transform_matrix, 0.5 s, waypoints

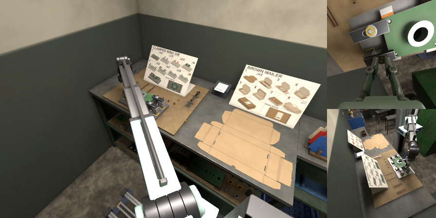R 705 -480 126, 0 0 -100, -96 27 0, 16. Base. Camera 1 102 792, 41 -59 -70, -83 -56 0
matrix: -0.269 -0.963 0.003 0.705 -0.963 0.269 -0.001 -0.480 0.000 -0.003 -1.000 0.126; gripper: 0.016
base: 0.000 0.000 0.000

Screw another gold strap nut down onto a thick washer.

matrix: -1.000 0.030 0.000 0.705 0.030 1.000 -0.004 -0.479 0.000 -0.004 -1.000 0.127; gripper: 0.012
base: 0.001 0.000 0.000
